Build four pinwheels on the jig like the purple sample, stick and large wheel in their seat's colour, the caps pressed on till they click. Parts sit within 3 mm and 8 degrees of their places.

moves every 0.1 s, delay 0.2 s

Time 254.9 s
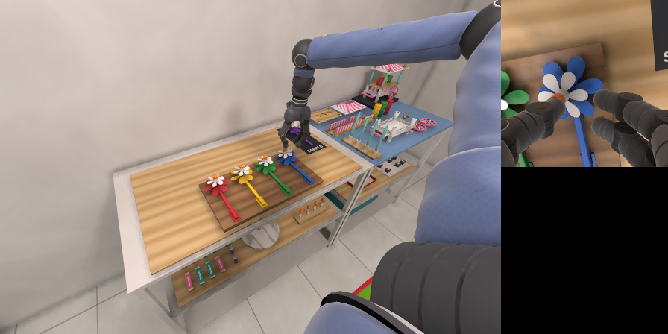C542 R546634437498600500597502526029t500467682i515519678m485519678e624521365 E472541

R499479488t500491495i500521500m500521500e504492495
R497471475t500493497e510488489
R495464461
R494460451
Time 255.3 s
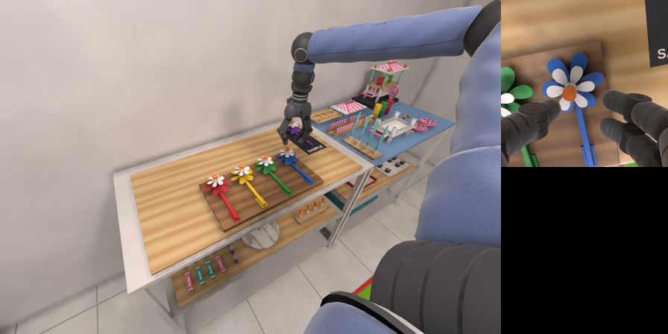C542 R546628435499600500597500526045t500463678i515530678m485530678e625518364 E472541

R494461449
R494464452e514485482
R495473462e508480484
R496481474e504483489
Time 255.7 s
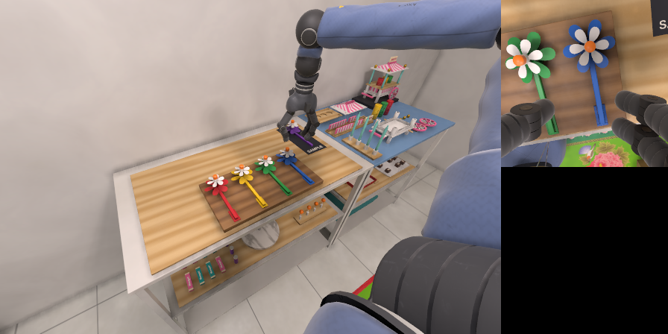C542 R544612417499600501597500526060t500458677i515540678m485540678e633515356 E472541

R498490485e502491494
hold
hold
hold
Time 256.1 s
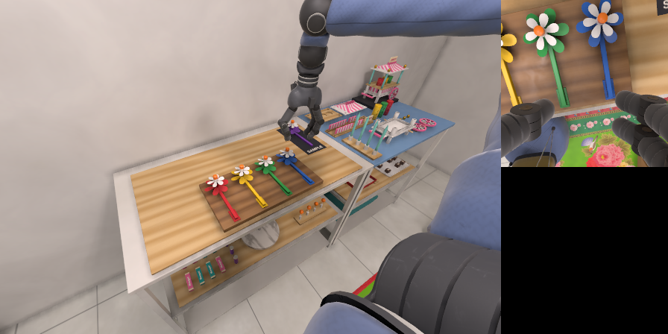C542 R542604406500600501597500526060t500458677i515540678m485540678e635508351 E472541

hold
hold
hold
hold
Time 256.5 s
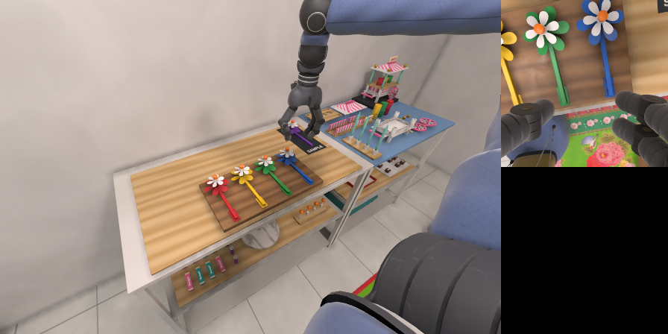C542 R542603405500600500597500526060t500458677i515540678m485540678e635508351 E472541

hold
hold
hold
hold
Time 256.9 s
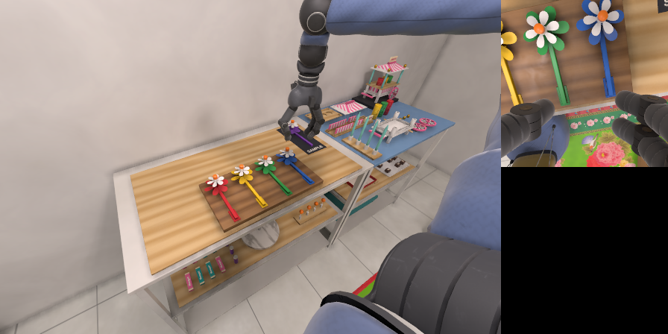C542 R542603406500600500597500526060t500458677i515540678m485540678e635508351 E472541

hold
hold
hold
hold
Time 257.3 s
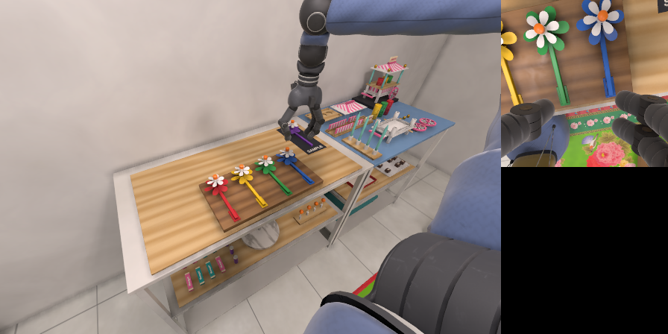C542 R542603406500600500597500526060t500458677i515540678m485540678e635508351 E472541

done
